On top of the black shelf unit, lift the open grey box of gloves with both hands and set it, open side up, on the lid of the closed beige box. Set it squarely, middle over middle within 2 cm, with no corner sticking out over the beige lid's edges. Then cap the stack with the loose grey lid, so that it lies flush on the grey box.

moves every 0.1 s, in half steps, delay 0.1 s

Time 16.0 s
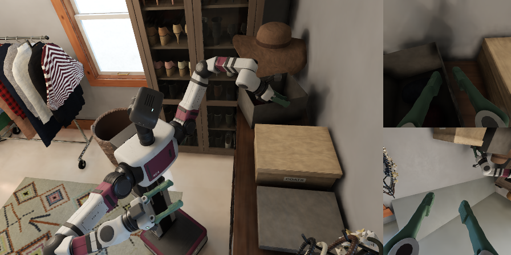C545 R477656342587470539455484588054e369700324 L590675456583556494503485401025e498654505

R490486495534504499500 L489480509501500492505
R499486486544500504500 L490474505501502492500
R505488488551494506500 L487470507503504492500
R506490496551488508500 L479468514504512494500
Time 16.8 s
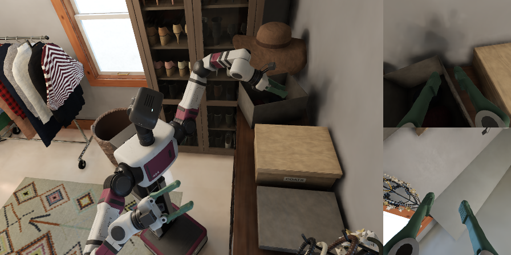C545 R485650338588459525452430554054e395721315 L585660458586549484488489401030e496657511

R533498541538472523500 L460468529502528502500
R534500547536470525500 L458470527502530502500
R531500556532470530500 L454470528502530500500
R529498564529470532500 L452470528502532498500
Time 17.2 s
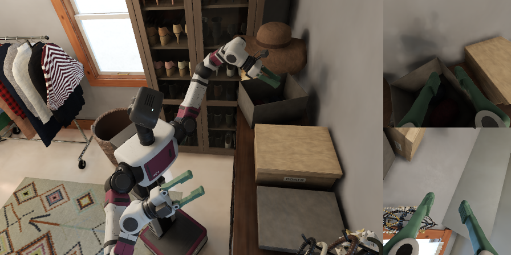C545 R494650347588466533459411519054e415722316 L578652463580550467467490406033e498664517

R526498570527470534500 L452470528500534496500
R524500574525472536500 L452474528500534494500
R522502574521472538500 L452476528499532492504
R520504573521472540500 L452476528499532492500
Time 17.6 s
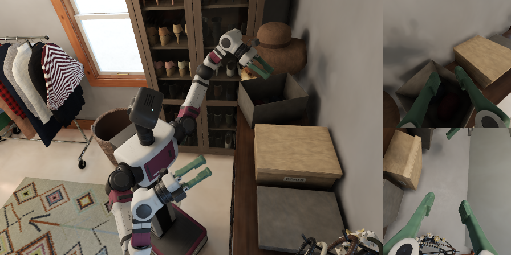C545 R501649362586481547483402492054e434717320 L569644468571547447444492417033e500668520

R518504571519474541500 L452476530499532490500
R515502567519478543500 L448478532499532490500
R513502565518480545500 L446480532497532490503
R511502563518480545500 L447482534497532488500
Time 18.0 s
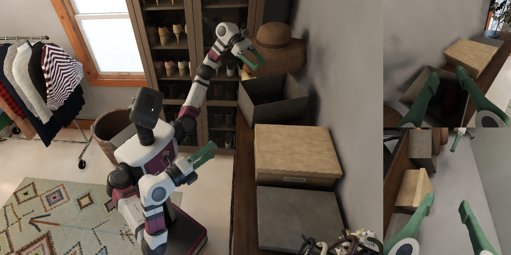C545 R506650377578498563517404476054e449709328 L560637474559542431425496434037e499669521

R511500561518480547500 L447484534497532486500
R513500557518482547500 L448486530495530486500
R512500553518486547500 L456490524495526490500
R514500551520488547500 L469494515498518494500
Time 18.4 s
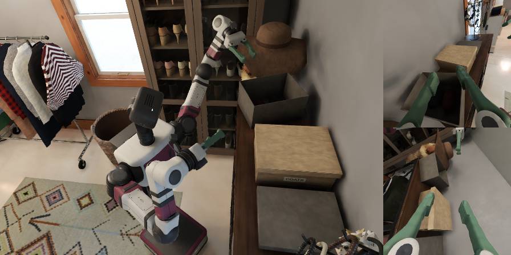C545 R510650391564515575554421469054e459701337 L550632481544534417411502454039e499668521

R514498551520488547500 L482498505500510496500
R516498549518488549500 L490502501
R518498551518488549500
R518498553518490547500
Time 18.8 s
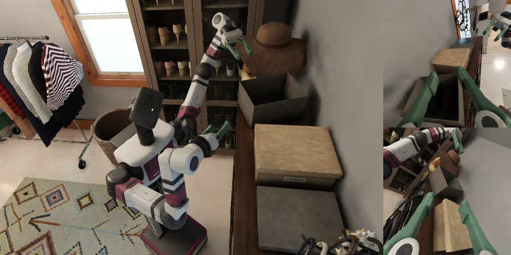C545 R514650402549525584581452467054e466694347 L546630483537531413408505462039e499667519

R520498555518492545500
R518500553517492543500
R513500543515494535500
R506500528508496521500
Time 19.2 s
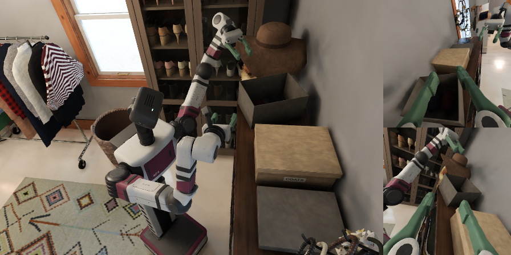C545 R520649413532527591595489470054e470689357 L546630483537532413408505462039e499667519

R499502514503498510500
R494504504502500504500
R494502502
R494502502
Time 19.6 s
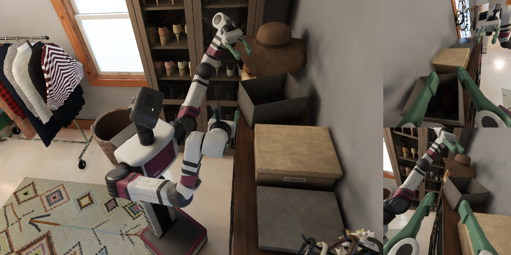C545 R522649417526527593596501472054e471687361 L547630483537532413408505462039e499667519

hold
L494504502
hold
R492504505
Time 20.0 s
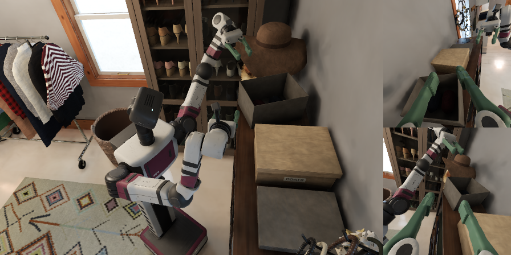C545 R522649417527526593596501472054e471687361 L546630483537532413408505462039e499667519

R490504503
hold
hold
hold
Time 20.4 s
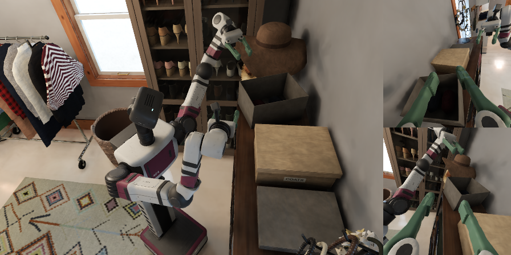C545 R521649417527526593596501472054e471687360 L546630483537532413408505462039e499667519

R494504504
R494508504 L494510502
R494520504e498508498 L494522500e513518493
R494534504e496522498 L494534500e511530489
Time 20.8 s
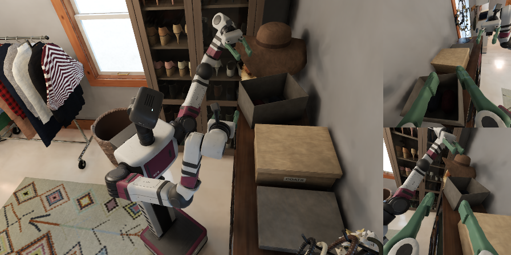C545 R521650417527526593596501472054e471688360 L546631483537532413408505462039e499667520

R494544502e498534496 L494546500e513542493
R494554502e500544496 L494554500e520556502
R494548502e500538496 L492548501e518548499
R494540504e498528496 L494542502e513538493
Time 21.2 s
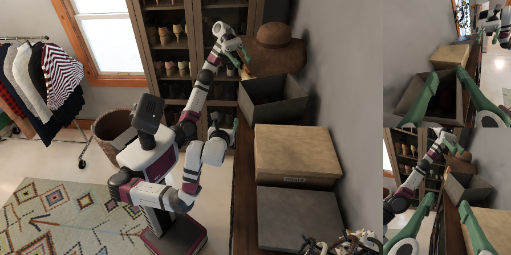C545 R521660417527526593596501472054e472697360 L546641483537531413408505462039e500677521

R492536505e496526498 L492540503e511534491
R492538503e496528498 L492540501e511536491
R492540503e496530496 L492542501e513538493
R494538502e498528498 L494540500e511536491
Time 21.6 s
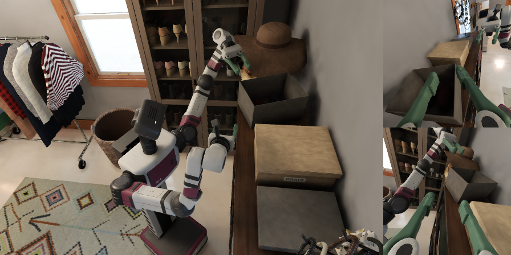C545 R521668417527526593596501472054e472705360 L546649483537532413408505462039e500685521

R496538502e496528498 L494540500e511534491
R496538504e496528498 L494540500e511536491
R494538504e498528498 L494540500e511536491
R492540503e498530496 L494540502e511536491
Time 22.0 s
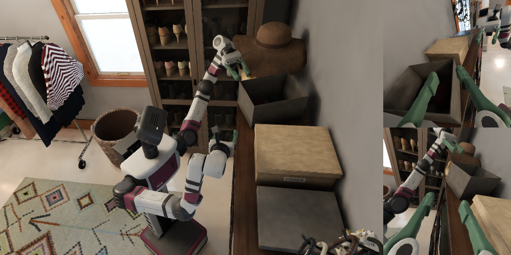C545 R522676417527526593596501472054e472713360 L546657483537532413408505462039e500693521

R494540502e496530496 L492540503e511536491
R494532502e496522498 L492534501e507528487
R494520502e494508498 L494522500e507514481
R494508502
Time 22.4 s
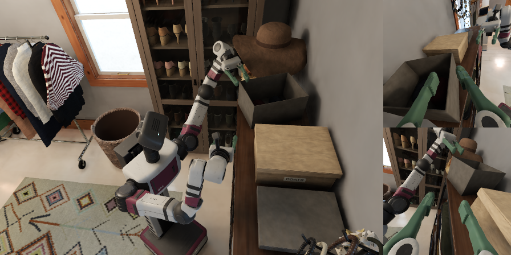C545 R522683417527526593596501472054e472721360 L546664483537532413408505462039e499700520

hold
hold
hold
hold
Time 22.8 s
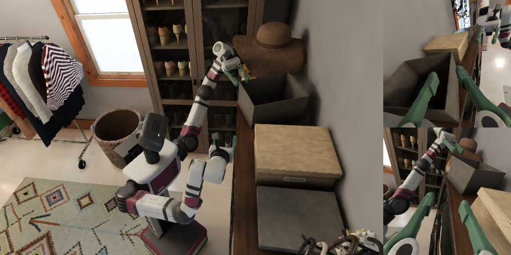C545 R521683417527526593596501472054e471721360 L546664483537532413408505462039e499701519

L498504502498500498500
L498504504498498496500
L500510506502496496500
L502518504504496496500
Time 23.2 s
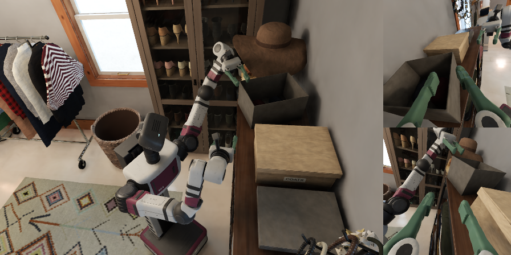C545 R522683417527526593596501472054e471721361 L547664484539530413408506461039e499702520

L500530496508498497500
L499540490514498501500
L499544488516500503500
L495540488514500503461
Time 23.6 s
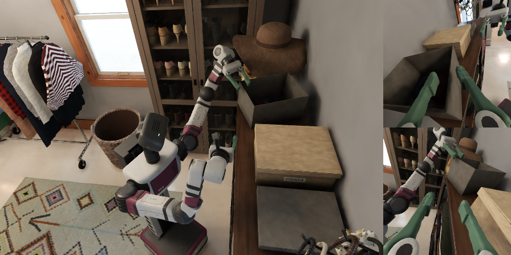C545 R522683417527526593596501472054e471721361 L549670482540537416409509460039e501705522

L493530493508500501500
L494518496504500500500
L494512500
hold
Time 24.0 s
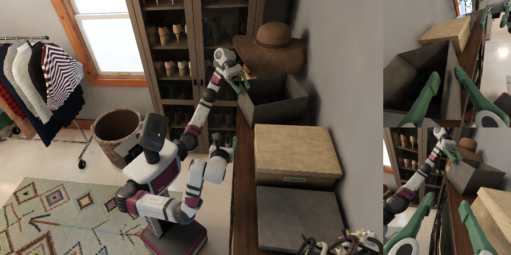C545 R522683417527526593596501472054e471721361 L549675480540542418409511461028e504708522

hold
hold
hold
hold
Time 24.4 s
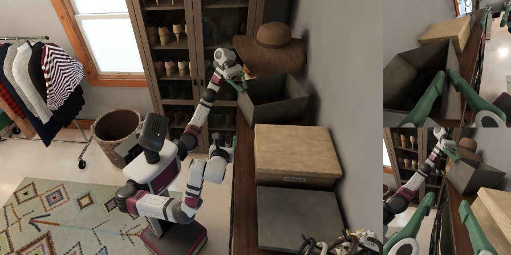C545 R522683417527526593596501472054e471721361 L549675480540542418409511461004e504708522

L490508499
L486508495500498500500
L479510486502494500500
L470510476502490500500
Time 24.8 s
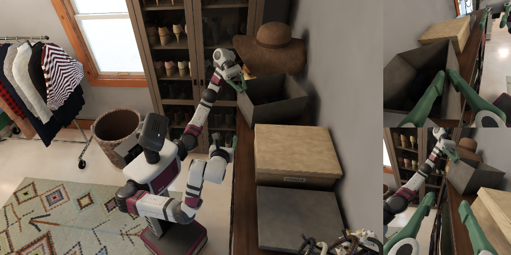C545 R522683417527526593596501472054e471721361 L547675479541542419409510459004e505709522

L459510467502488500500
L453508462500486500500
L453508460500486500500
L452508458502486500500
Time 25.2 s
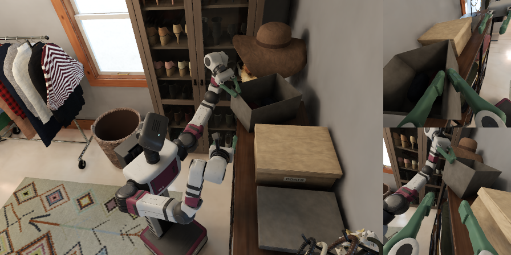C545 R522683417527526593596501472054e471721361 L539675472550542424414510449004e508711521

L451506460502488500500
L451506460500488500500
L453506460500488502500
L455506461500490502500
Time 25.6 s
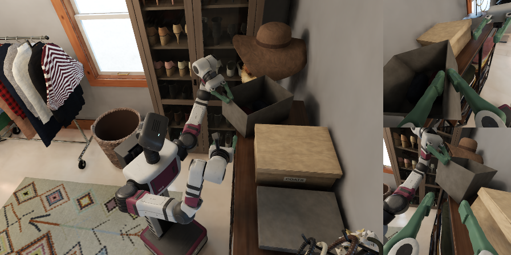C545 R521683417527526593596501472054e471721361 L530675462558542430421509440004e497708525

L457506467
L458506475502504500500
L459504483502510502500
L461504489502514502500
